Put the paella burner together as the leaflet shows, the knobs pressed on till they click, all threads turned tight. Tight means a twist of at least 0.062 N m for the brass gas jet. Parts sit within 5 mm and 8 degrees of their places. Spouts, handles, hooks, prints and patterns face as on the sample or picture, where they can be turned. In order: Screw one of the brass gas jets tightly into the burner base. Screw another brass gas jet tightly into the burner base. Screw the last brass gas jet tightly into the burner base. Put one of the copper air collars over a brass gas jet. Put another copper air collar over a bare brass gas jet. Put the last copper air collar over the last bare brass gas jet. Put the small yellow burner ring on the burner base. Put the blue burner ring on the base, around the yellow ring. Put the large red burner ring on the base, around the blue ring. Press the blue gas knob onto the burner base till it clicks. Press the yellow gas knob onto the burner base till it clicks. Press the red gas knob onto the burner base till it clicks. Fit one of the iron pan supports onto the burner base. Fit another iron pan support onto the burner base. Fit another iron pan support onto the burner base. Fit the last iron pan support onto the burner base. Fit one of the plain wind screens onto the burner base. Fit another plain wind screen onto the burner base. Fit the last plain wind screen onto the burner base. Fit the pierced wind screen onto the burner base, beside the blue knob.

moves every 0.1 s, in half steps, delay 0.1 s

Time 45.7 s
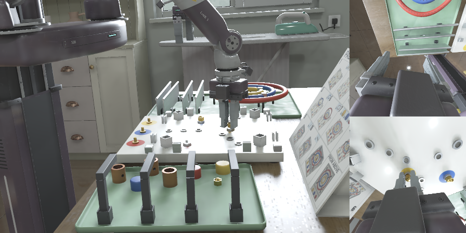C516 R525583506499600500429499571017e478477492 L501534623499600499458499409094e471423591

R496502502500558500500
R498502501500522500500
hold
hold
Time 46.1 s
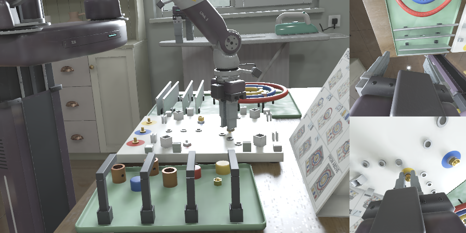C516 R525583506499600500450500587017e478477493 L501534623499600499458499409094e471423591

R497502499500498500510
R497502499500498500508
hold
hold
